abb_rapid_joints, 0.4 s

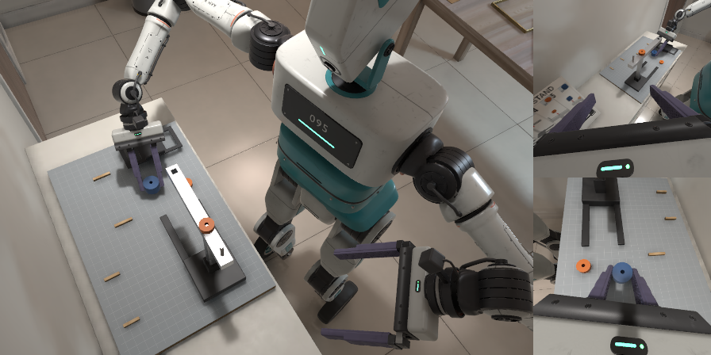R joints 92 90 -122 109 -62 40 -68, 385 -337 56, 26 53 -80, 90 -44 0, 43. L joints 17 73 25 127 -63 87 -10, 363 247 379, 37 -64 -67, -84 -54 5, 128. Torso joints 394. Base. Camera 642 301 1095, -41 -35 -84, -72 70 6
T_ROB_R: MoveAbsJ [91.8,90.4,-121.6,108.9,-61.9,40.3,-68.3], vmax, fine, tool0;
T_ROB_R: g_MoveTo 42.6;
T_ROB_L: MoveAbsJ [16.9,72.7,24.8,127.2,-63.0,87.1,-9.6], vmax, fine, tool0;
T_ROB_L: g_MoveTo 128.0;
Set_torso [394.0];
Set_base [0.0,0.0,0.0];

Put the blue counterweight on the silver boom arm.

T_ROB_R: MoveAbsJ [97.8,95.9,-108.9,115.9,-65.7,56.5,-56.4], vmax, fine, tool0;
T_ROB_R: g_MoveTo 30.2;
T_ROB_L: MoveAbsJ [16.8,72.6,24.9,127.2,-63.1,87.2,-9.6], vmax, fine, tool0;
